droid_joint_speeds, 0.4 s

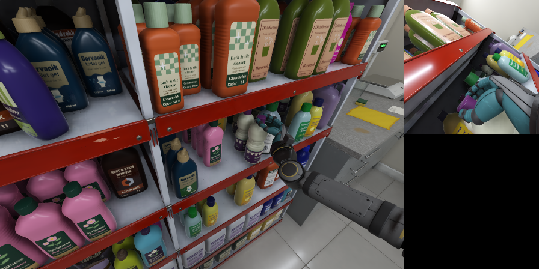R joints -123 -51 -89 116 -1 -37 48, 576 197 1259, 45 87 21, 89 -45 -3, 24, tips 13 19 104, 20 56 105, 5 57 105. Torso joints 585. Base. Head 23 36. Camera 21 193 1573, 74 31 -59, 39 -92 0

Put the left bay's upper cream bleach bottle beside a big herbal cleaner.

[-0.09, -0.04, -0.08, -0.08, -0.04, -0.01, -0.01, 0.88, 0.000, 0.000, 0.000, 0.000, 0.000, 0.000, 0.000, 0.000, 0.000, 0.000, 0.000, 0.000, 0.000, 0.00, 0.00]
